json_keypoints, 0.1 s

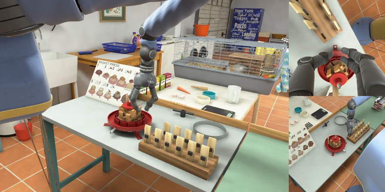R 592 -102 988, -6 2 -100, -94 34 6, 22, tips 0 -23 176, 15 22 178, -15 21 178. Base. Camera -22 -906 1415, 58 74 -34, 80 -60 4
{"arm": {"points": [599.2, -104.7, 1107.5, 611.7, -109.4, 986.5, 572.4, -95.2, 989.1], "thumb": [0.0, -22.9, 176.2], "index": [15.2, 21.5, 178.0], "middle": [-15.2, 21.4, 177.7]}, "base": [0.0, 0.0, 0.000]}

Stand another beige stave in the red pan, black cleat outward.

{"arm": {"points": [584.6, -148.1, 1097.3, 598.3, -149.3, 976.3, 556.8, -149.7, 978.8], "thumb": [0.0, -22.3, 176.1], "index": [15.2, 21.1, 177.9], "middle": [-15.2, 21.5, 177.6]}}
